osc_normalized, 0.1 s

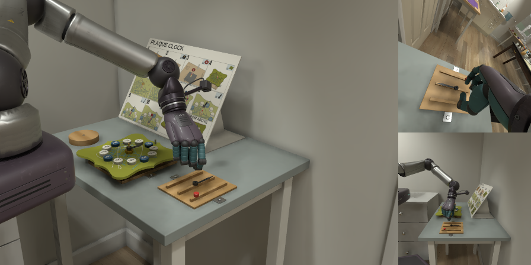R 462 -96 57, 1 1 -100, -42 -91 -1, 12, tips 17 28 106, 18 66 107, 6 44 74, -10 41 66, -21 39 60. Base. Camera -263 -646 507, 75 55 -37, 59 -81 2

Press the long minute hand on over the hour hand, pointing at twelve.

[-0.004, -0.005, -0.025, 0.000, 0.000, 0.000, 0.75, 0.000, 0.000, 0.000, 0.000, 0.000, 0.000, 0.000, 0.000, 0.000, 0.000, 0.000, 0.000, 0.000, 0.000, 0.000, 0.000, 0.000, 0.000]
